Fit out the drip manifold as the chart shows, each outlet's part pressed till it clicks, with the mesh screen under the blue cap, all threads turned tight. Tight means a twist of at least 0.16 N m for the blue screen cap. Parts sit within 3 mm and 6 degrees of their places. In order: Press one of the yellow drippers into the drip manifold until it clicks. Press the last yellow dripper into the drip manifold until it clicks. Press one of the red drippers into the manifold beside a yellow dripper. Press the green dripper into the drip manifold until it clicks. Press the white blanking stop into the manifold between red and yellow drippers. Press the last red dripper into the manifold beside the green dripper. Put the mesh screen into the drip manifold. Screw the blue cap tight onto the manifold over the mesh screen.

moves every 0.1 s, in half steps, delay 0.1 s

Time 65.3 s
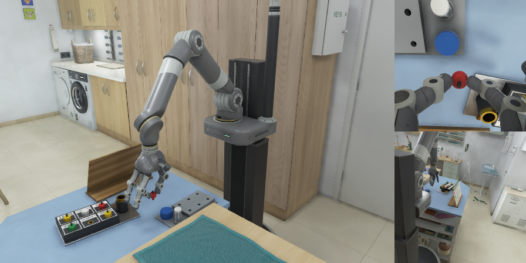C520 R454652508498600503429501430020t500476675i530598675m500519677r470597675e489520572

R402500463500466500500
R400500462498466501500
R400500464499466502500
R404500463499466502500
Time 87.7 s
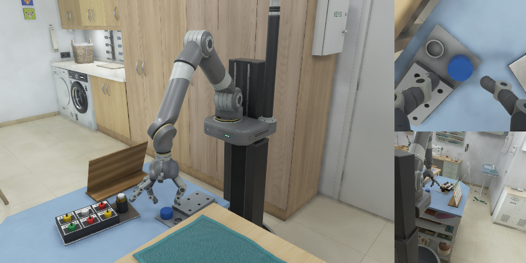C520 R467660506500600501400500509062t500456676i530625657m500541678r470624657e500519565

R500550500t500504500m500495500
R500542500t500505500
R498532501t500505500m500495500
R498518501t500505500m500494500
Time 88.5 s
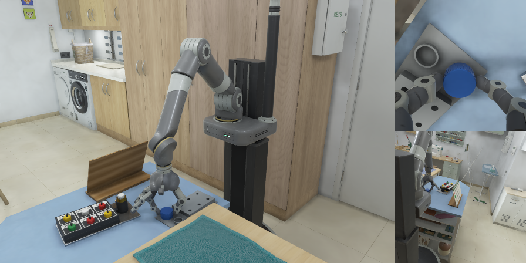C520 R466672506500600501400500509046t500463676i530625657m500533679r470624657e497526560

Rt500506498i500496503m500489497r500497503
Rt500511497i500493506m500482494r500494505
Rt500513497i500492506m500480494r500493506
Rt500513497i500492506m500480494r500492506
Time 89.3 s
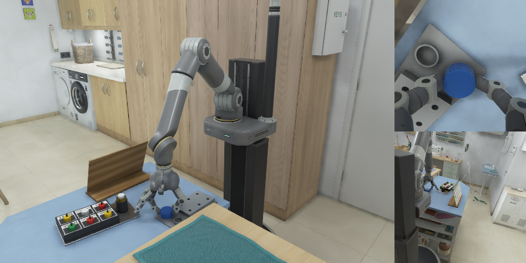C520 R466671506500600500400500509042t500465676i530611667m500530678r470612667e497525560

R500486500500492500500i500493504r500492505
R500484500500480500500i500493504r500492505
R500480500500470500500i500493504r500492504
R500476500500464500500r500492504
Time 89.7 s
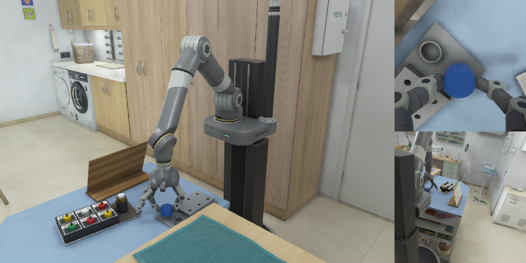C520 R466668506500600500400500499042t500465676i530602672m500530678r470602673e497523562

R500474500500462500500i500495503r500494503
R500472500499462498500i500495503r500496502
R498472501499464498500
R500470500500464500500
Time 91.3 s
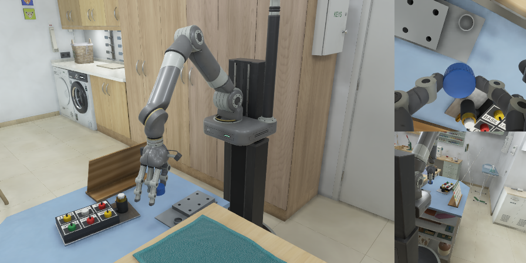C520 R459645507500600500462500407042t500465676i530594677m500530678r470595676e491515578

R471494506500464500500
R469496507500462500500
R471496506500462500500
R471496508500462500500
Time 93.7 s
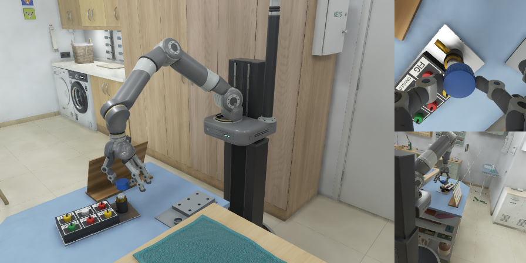C520 R424644515500600501598500480042t500465676i530594677m500530678r470595676e467529591

R488500503500462500500
R490502503500462500500
R494502502500462500500
R494500502500464500500
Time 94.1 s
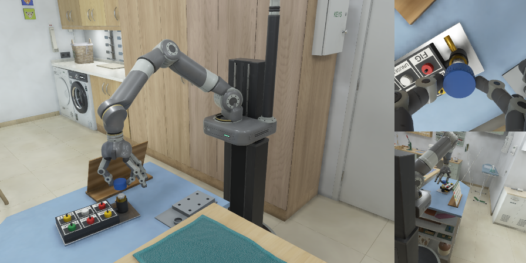C520 R421644516500600500599500510042t500465676i530594677m500530678r470595676e464530593

R494500502500470500500
R496500501500478500500
R500500500500488500500
hold
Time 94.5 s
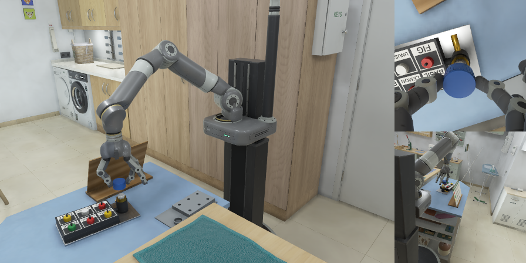C520 R420644516500600500595500530042t500465676i530594677m500530678r470595676e463532594

hold
R500500500500500500500
R500504500
R501520502
R499538504
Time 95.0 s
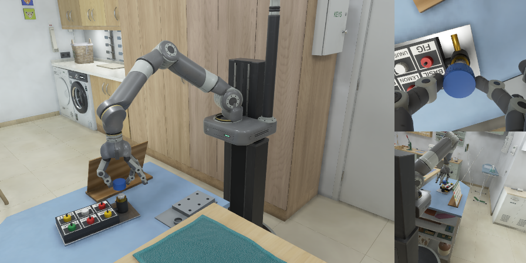C520 R420644516500600500595500531042t500465676i530594677m500530678r470595676e463532594

R499542504
R501536502
R502528501
R500520500
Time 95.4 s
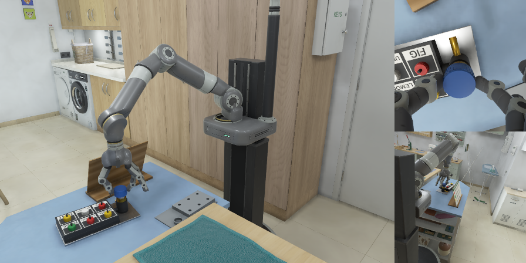C520 R420653517500600501595500531042t500465676i530594677m500530678r470595676e461535593

R500514500
R500510500
R501508502
R501506502
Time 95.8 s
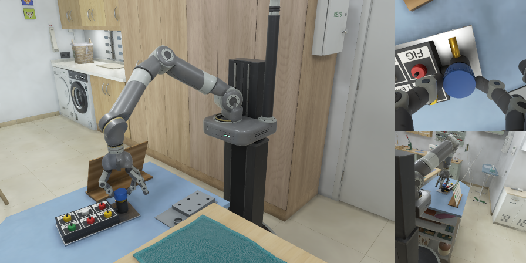C520 R420656517500600501595500531042t500465676i530594677m500530678r470595676e460537592

hold
hold
R500502500500530500500t500515496m500478493
R500502500500562500500t500516496m500477493
R500502500500584500500e510494491
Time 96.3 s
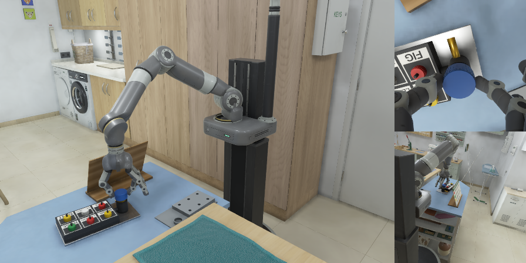C520 R421656517500600500597500522042t500465676i530594677m500530678r470595676e460537592

R500502500500596500500
R500502500500602500500
R500502500501604502500
R500502500501604502500
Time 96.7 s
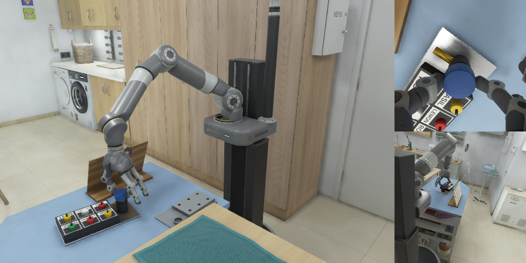C520 R421656516501600500589499455042t500465676i530594677m500530678r470595676e463535589

R500502500500602500500
R500502500500602500500
R500502500500602500500
R498502501500602500500
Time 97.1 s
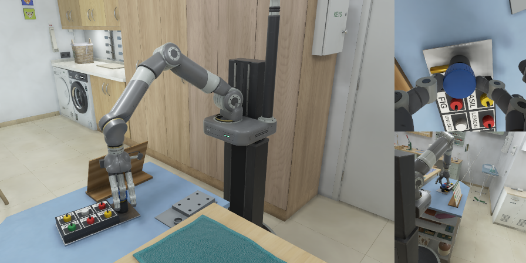C520 R421657516500600500531500405042t500465676i530594677m500531678r470595676e467533584

R498502501500602500500e515496479
R498502501500602500500
R498502501500602500500
R498502501502602499500
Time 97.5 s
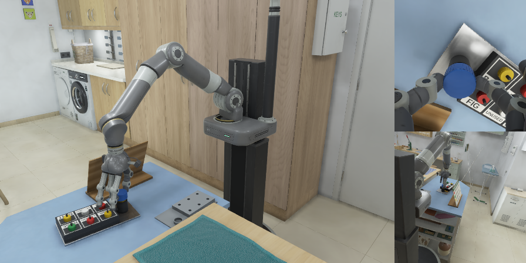C520 R420657516500600499454500411041t500465676i530594677m500530678r470595676e471531579

R498502501502602499500
R499502502500600500500
R499502502500600500500
R499502502500602500500
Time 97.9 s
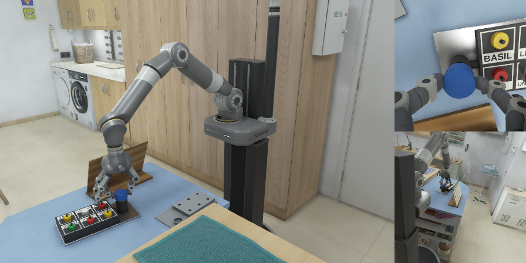C520 R420657516500600500405500469041t500465676i530594677m500530678r470595676e476530574

R499502502500602500500
R501502502500602500500e518502476
R501502502500602500500
R501502502500602500500
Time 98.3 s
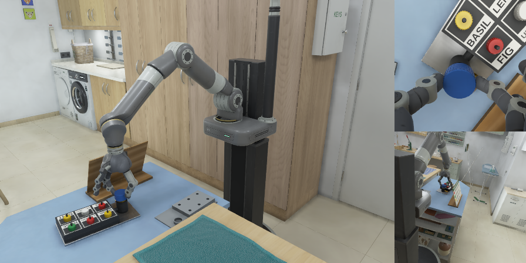C520 R420657516500600500411500545042t500465676i530594677m500530678r470595676e481530568

R501502502500602500500
R501502502500602500500
R501502502499598498500
R501502502499584498500
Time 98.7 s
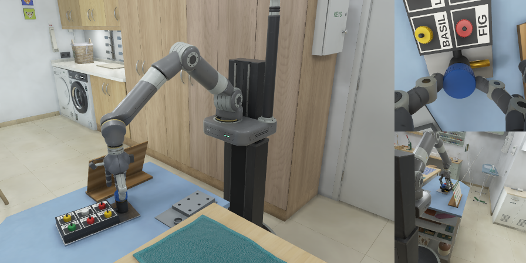C520 R420657516500600500469500595042t500465676i530594677m500530678r470595676e487531562

R501502502500566500500t500512497m500482495
R501502502500538500500t500504499m500494499
R500500500500514500500t500499500m500501500
Rt500498500m500502500
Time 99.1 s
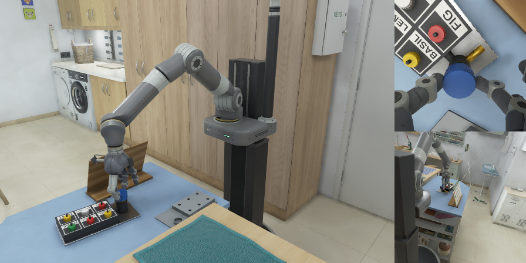C520 R420657517500600500518500598042t500465676i530594677m500530678r470595676e490532558

Rt500497500m500503500
Rt500496500m500504500
Rt500494500i500515492m500507500r500514492
Rt500496500i500517491r500517491
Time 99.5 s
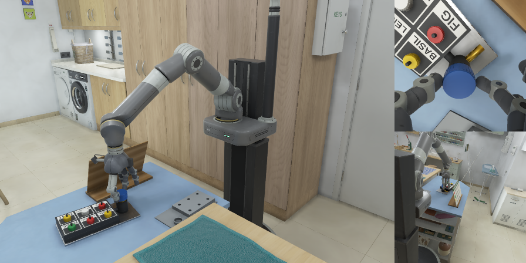C520 R420657517500600500519500598050t500461676i530595676m500535678r470595676e490532558

Rt500498500i500517490r500517490
R500500500500496500500i500516489r500515490
R500500500500470500500i500513490r500513490
R500498500500440500500i500510492r500511492
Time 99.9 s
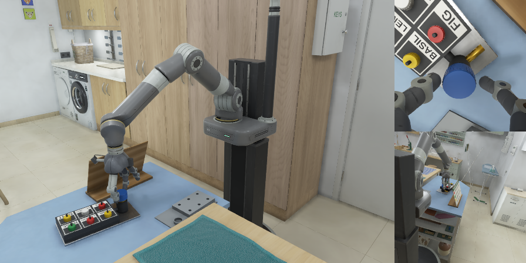C520 R420657517500600500518500598058t500458676i530614666m500539678r470614666e490532558

R501498502500418500500i500505496e477490527
R500500500500406500500i500504496
R500500500500402500500i500503497r500501499
R500498500500400500500
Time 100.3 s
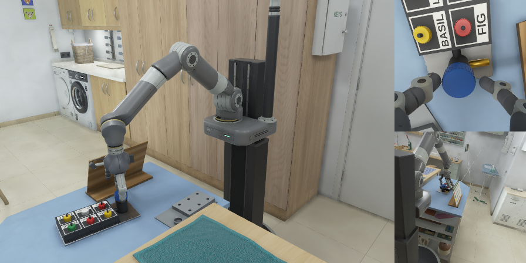C520 R420657517500600500452500588058t500458676i530623658m500540678r470624657e486530563

R500498500500400500500
R500498500500402500500
R500500500499402498500
R500500500499400498500
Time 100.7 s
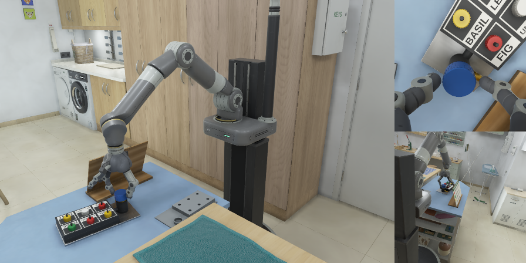C520 R420657517500600500405500530058t500458676i530625657m500540678r470625657e481529569

R500500500500400500500
R500498500500400500500
R502498499500400500500
R500500500500402500500
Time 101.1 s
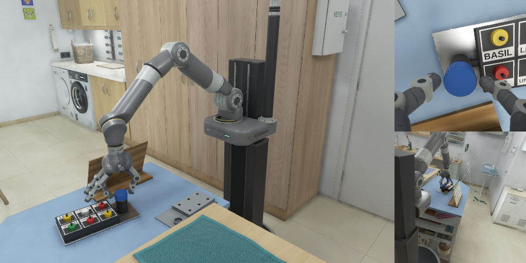C520 R420656516500600500411500455058t500458676i530625657m500540678r470625657e476530574

R500500500500402500500e475506528
R500498500500400500500
R498498501502400499500
R500500500502400499500
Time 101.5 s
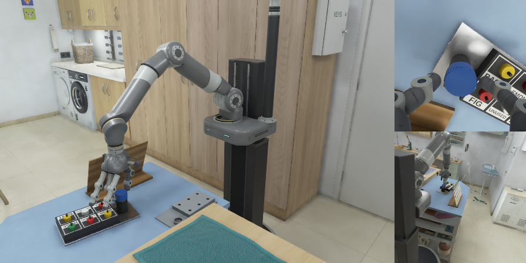C520 R420656517500600500467500406058t500458676i530625657m500540678r470625657e471531580

R502502499500402500500
R500500500500402500500
R498498501500400500500
R500500500500400500500
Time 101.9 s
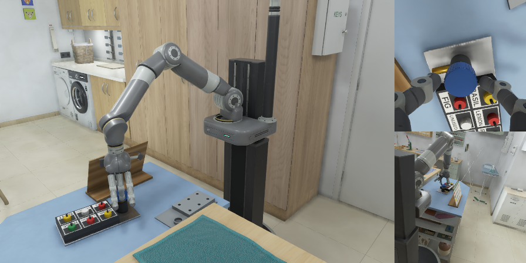C520 R420656516500600500542500409058t500458676i530625657m500540678r470625657e467532584

R502500499500400500500
R500500500502404499500t500504500m500496500
R498498501502426499500t500505500m500495500
R499500498500452500500
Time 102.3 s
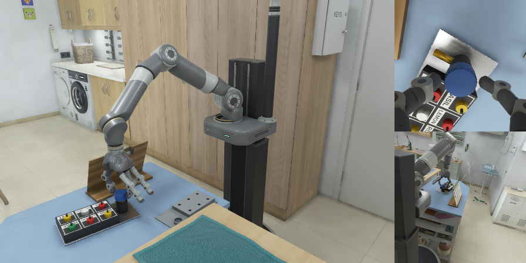C520 R420656516500600500592500461055t500460676i530625657m500538678r470625657e463535588

R500500500500478500500t500505500m500495500
R501500502500494500500t500505500m500495500
Rt500505500m500495500
R500500500t500501500m500499500
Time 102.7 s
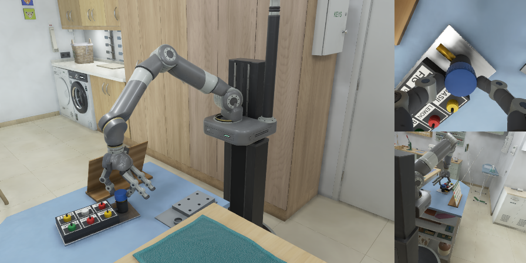C520 R420656516500600500597500476046t500465676i530625657m500534678r470625657e462535589

R500500500500506500500t500505499i500498502m500491498r500498502
R500500500500532500500t500511497i500493506m500482495r500493506e500500500
R500500500500562500500t500515495m500475492
R500500500500584500500i500492506r500492506
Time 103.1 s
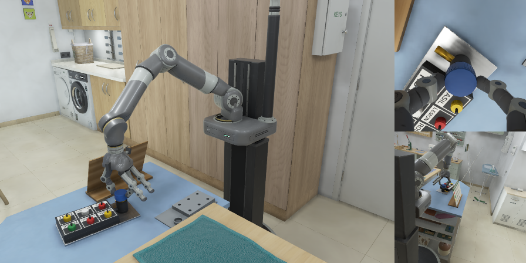C520 R420656516500600500591500460043t500466676i530621660m500532678r470621660e462535589

R500498500500598500500t500516496i500492506m500476493r500492506
R500498500500604500500i500492506r500492506
R500498500498606501500i500492505r500492505
R500498500498606501500i500492505r500492505
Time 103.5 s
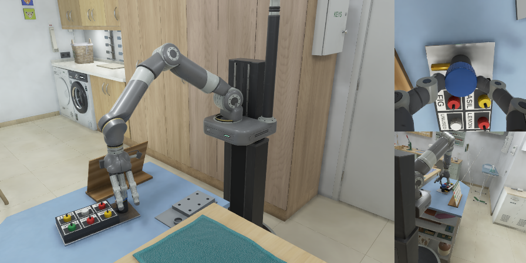C520 R420656516500600500540500408042t500466675i530612667m500532678r470612667e466533585

R500498500500606500500i500492505r500492505
R499498498500606500500i500492505m500476492r500492505
R499498498500608500500i500492505r500492504
R500498500500606500500
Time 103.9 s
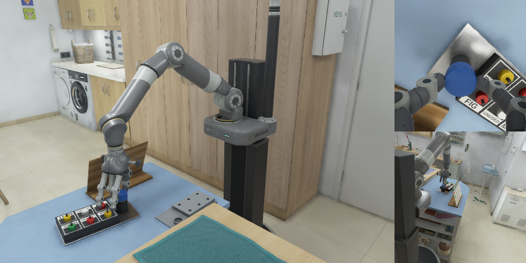C520 R420656516500600500460500408042t500466676i530602673m500532678r470602673e471531580

R500498500500606500500
R500498500498608501500i500499500r500496502
R498498501499606502500e519494480
R498498501501606502500
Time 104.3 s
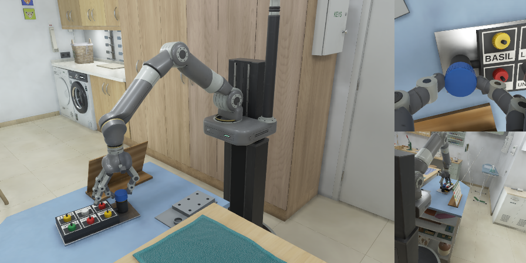C520 R420656516500600500405500467042t500466676i530598675m500532678r470597675e476530575

R498498501500606500500i500498501
R498498501500606500500
R498498501500608500500
R500498500501608502500
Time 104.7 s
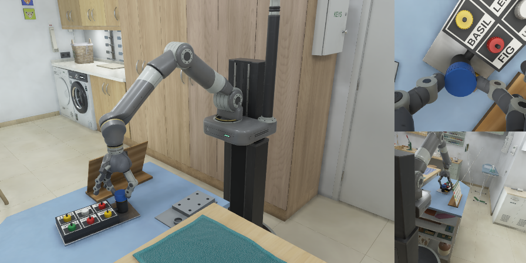C520 R420656516501600500411501546042t500466676i530597676m500532678r470595676e480530569

R500498500501606502500
R500498500501606502500
R498498501500604500500
R499498502500590500500e517506481
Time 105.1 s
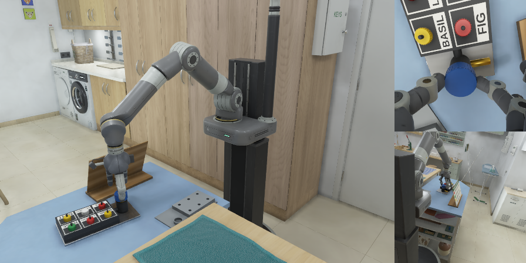C520 R420657516500600500464500593042t500466676i530596676m500532678r470595677e486530563

R501498502501570502500t500513497i500499500m500481495
R500498500501542502500t500505499m500493498
R500496500502518499500t500499500i500501500m500501500
Rt500498500i500501500m500502500
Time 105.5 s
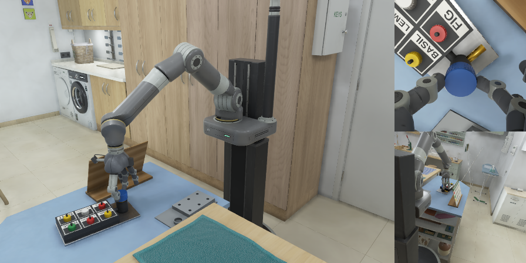C520 R420656516500600500519500598043t500466676i530595676m500533678r470595677e490531559

Rt500497500m500502500
R501498502t500496500m500503500
Rt500494500i500513493m500505500r500514493
Ri500516490r500517491
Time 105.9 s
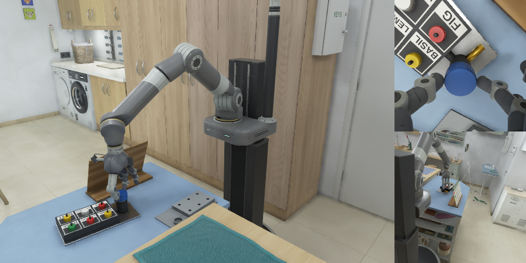C520 R420656516500600500519500598050t500462676i530597676m500536678r470595676e490532559

Ri500516490r500521487
R500500500500496500500i500514490r500517487
R500500500500472500500i500513490r500511491
R500500500500444500500i500510492r500508493
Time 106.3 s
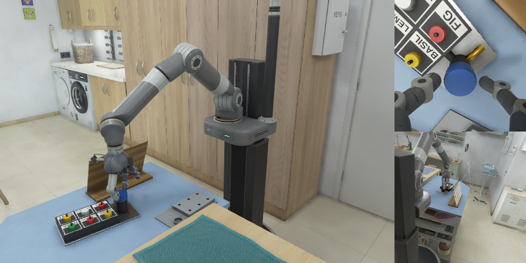C520 R420656516500600500515500599057t500458676i530616664m500539678r470618663e490532559

R501500502500422500500r500505496
R501500502500408500500i500503497
R500500500500402500500
R500500500500400500500i500501499
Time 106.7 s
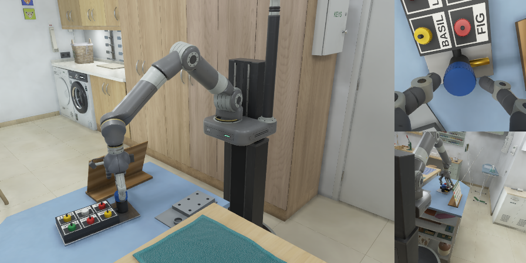C520 R420656516500600500455499589058t500458676i530623658m500540678r470625657e486530563

R500500500499400498500
R500500500499400498500
R500500500500400500500e473498530
R500500500500400500500
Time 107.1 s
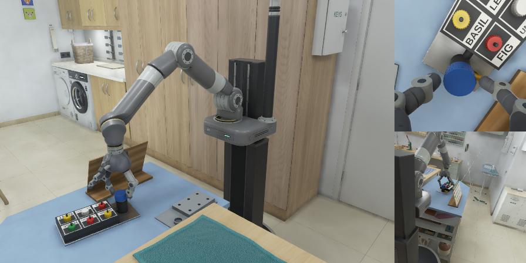C520 R420656516500600500405500532058t500458676i530625657m500540678r470625657e481530569

R500500500500400500500
R500500500500400500500
R500500500500400500500
R501500502499402498500
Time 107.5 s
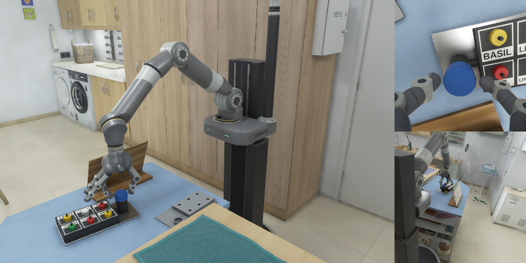C520 R420656516500600500410500456058t500458676i530624657m500540678r470624657e476530574

R501500502499402498500
R500500500500400500500
R500500500500400500500
R500500500500402500500
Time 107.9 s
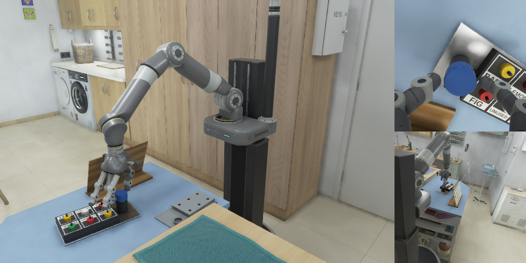C520 R420656516500600500466500406058t500458676i530624657m500540678r470624657e471531580

R500500500500402500500
R500500500500400500500
R500500500500400500500
R500502500500400500500
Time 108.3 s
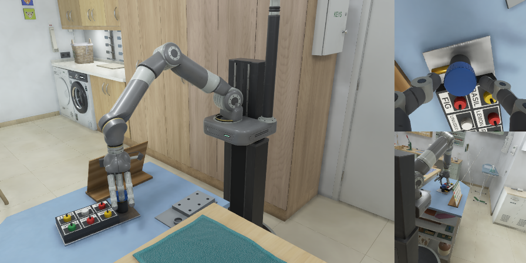C520 R420656516500600500540500409058t500458676i530624657m500540678r470624657e467532584

R500502500500400500500e479514522
R500500500500404500500t500503500m500496500
R498500501500424500500t500505500m500495500
R500500500500450500500m500495500
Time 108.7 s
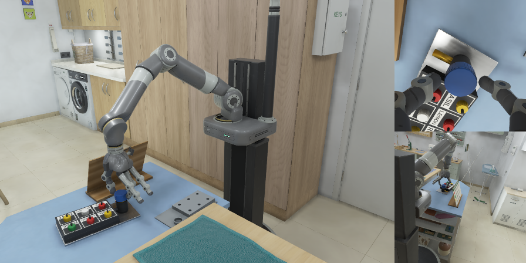C520 R420656516500600500588500453057t500458676i530624657m500539678r470624657e463535589

R500500500500474500500t500505500m500495500
Rt500505500m500495500
Rt500505500m500494500
Rt500501500m500498500
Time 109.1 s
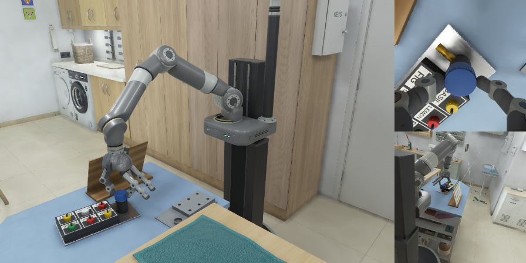C520 R420656516500600500597499476047t500464676i530624657m500534678r470624657e462536590

R500500500501504502500t500505498i500498502m500490497r500498502
R500500500501530502500t500511497i500493506m500481494r500493506
R500500500500560500500t500516495i500493506m500475491
R500498500500582500500t500515496i500492506m500476492r500492506
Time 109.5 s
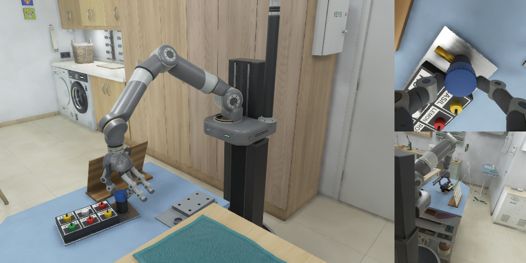C520 R420657516500600500592500461043t500465676i530621660m500532678r470621660e462535589

R500498500500596500500t500516496i500492506m500476493r500492506
R500496500500602500500i500492506r500492506e515490485
R500496500500606500500i500492505r500492505
R500498500500608500500i500492505m500476492r500492505
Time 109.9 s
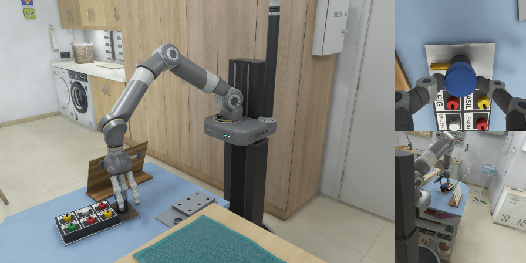C520 R420657516500600501542500409042t500466675i530612667m500531678r470612667e466534585

R500498500498606501500i500492505r500492505
R500498500498606501500i500492505r500492505
R500496500500608500500i500492505r500493504
R500498500500608500500
